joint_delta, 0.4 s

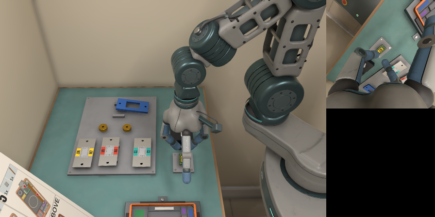R joints 51 -58 -10 147 0 43 7, 375 -103 84, 0 0 -100, 100 1 0, 16, tips 0 -18 158, 124 0 138, 0 17 157, -124 0 138. Torso joints 535. Base. Camera 429 483 761, 0 -74 -68, -100 0 -1

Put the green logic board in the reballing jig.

R557424619495499384520499t500500501i500500500m500500500r500500500 B500500500
